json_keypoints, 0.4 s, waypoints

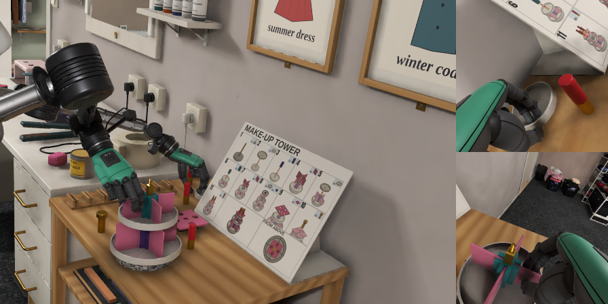R 478 -115 889, 35 -2 -94, 17 -98 9, 12, tips 15 33 124, 24 60 125, 6 61 125, -10 41 60, -22 41 53. L 764 233 758, 22 -11 -97, -86 45 -25, 12, tips 15 -33 124, 24 -61 125, 6 -60 125, -10 -41 66, -22 -39 60. Base. Camera 171 -1254 1432, 40 86 -32, 92 -38 11
{"right": {"points": [435.4, -112.0, 1001.5, 474.9, -98.9, 887.8, 480.5, -130.7, 890.7], "thumb": [15.0, 32.9, 123.5], "index": [23.9, 60.3, 125.3], "middle": [6.5, 60.5, 125.4], "ring": [-10.1, 41.4, 59.5], "little": [-22.2, 40.6, 52.8]}, "left": {"points": [737.5, 246.7, 874.7, 749.9, 240.2, 754.4, 777.7, 225.5, 762.5], "thumb": [14.9, -33.2, 124.2], "index": [23.9, -60.8, 125.2], "middle": [6.3, -60.5, 125.2], "ring": [-9.7, -40.7, 66.2], "little": [-21.5, -38.9, 59.5]}, "base": [0.0, 0.0, 0.000]}

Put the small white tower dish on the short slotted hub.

{"right": {"points": [439.9, -126.5, 1047.9, 477.4, -109.7, 933.9, 486.0, -142.1, 936.9], "thumb": [15.0, 32.6, 124.0], "index": [23.9, 60.8, 125.3], "middle": [6.5, 61.1, 125.4], "ring": [-10.2, 40.6, 64.7], "little": [-20.6, 38.9, 58.7]}, "left": {"points": [737.6, 246.9, 873.7, 755.4, 237.8, 754.9, 772.6, 228.7, 759.9], "thumb": [15.1, -39.6, 124.2], "index": [24.0, -53.3, 125.3], "middle": [6.3, -52.2, 125.3], "ring": [-9.8, -40.7, 65.8], "little": [-21.1, -38.8, 58.9]}, "base": [0.1, 0.0, 0.000]}
